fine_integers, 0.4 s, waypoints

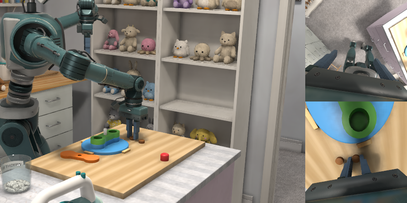R 418 -325 37, -1 0 -100, -64 77 0, 23. L 263 118 316, 0 0 -100, 0 -100 0, 110. Base. Camera 166 -1948 585, 19 95 -24, 98 -19 3
41822,-32534,3745,10675,-29471,40,2256,26325,11804,31599,31411,8,0,11000,0,0,0

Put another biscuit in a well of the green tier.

41728,-32515,5442,10817,-29402,3,1955,26325,11804,31596,31411,7,-1,11000,18,10,-1
